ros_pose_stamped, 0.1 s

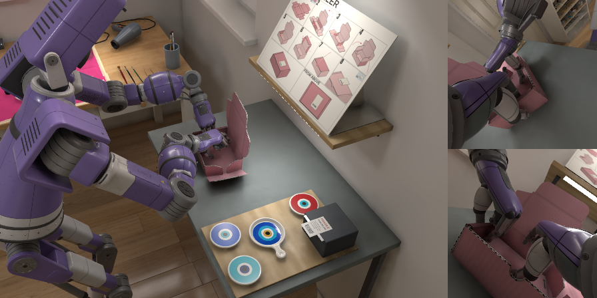R 558 42 835, 48 6 -87, 87 8 49, 43, tips 18 8 123, 15 89 125, 6 44 74, -10 40 66. L 549 128 825, 16 -11 -98, 15 99 -8, 2, tips 14 -31 124, 17 -49 124, 7 -46 60, -10 -44 56. Base. Camera 44 -1029 1891, 33 67 -66, 90 -45 0
right_pose: {position: {x: 0.5575, y: 0.0420, z: 0.8348}, orientation: {x: 0.651, y: 0.717, z: 0.189, w: 0.165}}
right_gripper: {position: 0.0428}
right_thumb: {thumb_x: 0.0176, thumb_y: 0.0083, thumb_z: 0.1231}
right_index: {index_x: 0.0150, index_y: 0.0886, index_z: 0.1255}
right_middle: {middle_x: 0.0064, middle_y: 0.0435, middle_z: 0.0738}
right_ring: {ring_x: -0.0099, ring_y: 0.0402, ring_z: 0.0660}
left_pose: {position: {x: 0.5489, y: 0.1280, z: 0.8252}, orientation: {x: 0.072, y: 0.993, z: -0.047, w: 0.086}}
left_gripper: {position: 0.0017}
left_thumb: {thumb_x: 0.0141, thumb_y: -0.0307, thumb_z: 0.1243}
left_index: {index_x: 0.0172, index_y: -0.0489, index_z: 0.1237}
left_middle: {middle_x: 0.0070, middle_y: -0.0459, middle_z: 0.0601}
left_ring: {ring_x: -0.0101, ring_y: -0.0436, ring_z: 0.0556}
base: {forward: 0.0000, left: 0.0000, turn_left: 0.000}

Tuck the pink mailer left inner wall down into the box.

right_pose: {position: {x: 0.5476, y: 0.0409, z: 0.8298}, orientation: {x: 0.619, y: 0.744, z: 0.196, w: 0.157}}
right_gripper: {position: 0.0458}
right_thumb: {thumb_x: 0.0192, thumb_y: 0.0060, thumb_z: 0.1234}
right_index: {index_x: 0.0150, index_y: 0.0891, index_z: 0.1255}
right_middle: {middle_x: 0.0065, middle_y: 0.0435, middle_z: 0.0735}
right_ring: {ring_x: -0.0099, ring_y: 0.0402, ring_z: 0.0652}
left_pose: {position: {x: 0.5292, y: 0.1246, z: 0.8232}, orientation: {x: 0.028, y: 0.995, z: -0.046, w: 0.082}}
left_gripper: {position: 0.0000}
left_thumb: {thumb_x: 0.0185, thumb_y: -0.0611, thumb_z: 0.1117}
left_index: {index_x: 0.0222, index_y: -0.0256, index_z: 0.1096}
left_middle: {middle_x: 0.0069, middle_y: -0.0451, middle_z: 0.0637}
left_ring: {ring_x: -0.0101, ring_y: -0.0436, ring_z: 0.0555}
base: {forward: -0.0001, left: -0.0001, turn_left: 0.000}
